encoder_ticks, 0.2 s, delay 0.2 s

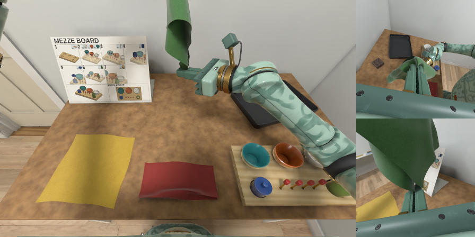R joints 51 34 -44 119 66 -49 20, 525 -11 290, 53 82 -22, 84 -55 0, 2. L joints 102 22 -45 72 146 -108 6, 530 35 513, 0 -82 -57, -100 0 1, 2. Torso joints 314. Base. Head 0 52. Camera 151 0 543, 62 0 -78, 0 -100 0
2631,2431,1548,3407,2797,1489,2276,2,3209,2296,1531,2869,3710,823,2111,2,314,0,0,2048,2049,2635

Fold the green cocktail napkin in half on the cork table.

2744,2521,1528,3375,3087,1454,2140,4,3183,2331,1538,2895,3723,815,2101,4,314,0,0,2048,2049,2635
